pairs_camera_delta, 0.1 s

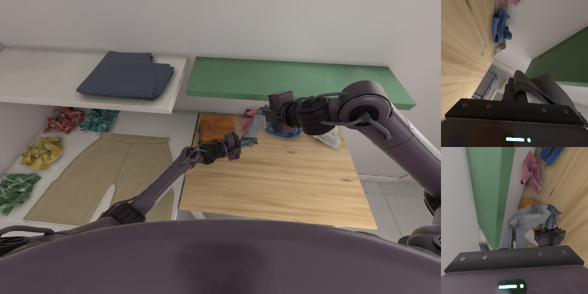R 146 -122 542, -29 -27 92, 24 91 34, 6. L 138 -29 704, 93 -28 25, -10 -83 -55, 4. Base. Head 0 58. Camera 756, 0 -53 -85

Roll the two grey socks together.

R: position x=+0 y=+2 z=+1 grip=+1 | L: position x=+0 y=+1 z=+0 rotation rx=-3.8 ry=+0.7 rz=-1.1 grip=-4 | base forward=+0 left=+0 turn_left=+0.0
